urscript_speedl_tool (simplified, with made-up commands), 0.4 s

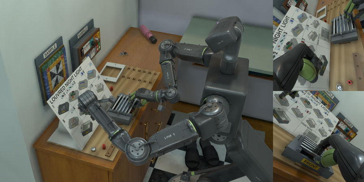R 1 1107 1336, -53 83 18, -78 -56 26, 8, tips 15 36 124, 23 59 125, 6 59 125, -10 41 59, -22 41 53. L -187 1038 1153, 0 100 0, 18 0 -98, 0, tips 21 -44 80, 18 -46 124, 6 -44 74, -10 -40 66, -23 -39 60. Base. Camera 1181, 1 61 80, 100 -2 0

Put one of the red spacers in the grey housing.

right: speedl(in_tool([-0.059, 0.094, -0.036, 0.28, -0.01, 0.02]), a=5)
right: rq_move(183)
right: set_thumb([-0.001, -0.024, 0.000])
right: set_index([0.002, 0.022, 0.000])
right: set_middle([0.000, 0.023, 0.000])
right: set_ring([0.000, -0.003, 0.013])
right: set_little([0.001, -0.001, 0.010])
left: speedl(in_tool([0.000, 0.000, 0.000, 0.00, 0.00, 0.00]), a=5)
left: rq_move(255)
left: set_thumb([0.000, 0.000, 0.000])
left: set_index([0.000, 0.000, 0.000])
left: set_middle([0.000, 0.000, 0.000])
left: set_ring([0.000, 0.000, 0.000])
left: set_little([0.000, 0.000, 0.000])
set_base([0.000, 0.000, 0.000])
